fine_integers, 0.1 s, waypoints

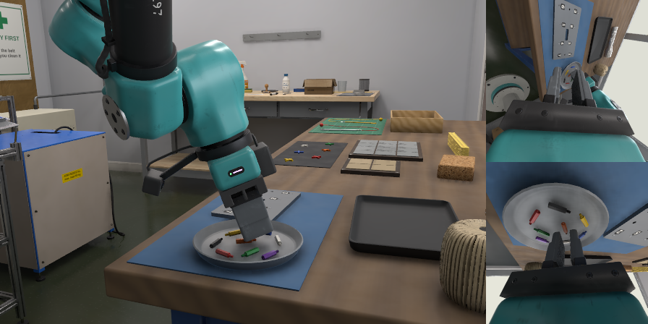R 653 -45 29, 24 -22 -95, 69 73 0, 13. L 703 155 151, 35 -59 -73, 12 -74 66, 22. Camera 249 -349 224, 77 60 -22, 62 -79 -2
65339,-4510,2892,10462,26310,-1660,1345,70301,15548,15099,24021,3090,3879,2175

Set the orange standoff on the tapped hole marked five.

65487,-4660,2502,10375,26295,-1595,1345,70267,15505,15092,24105,3034,3925,2175
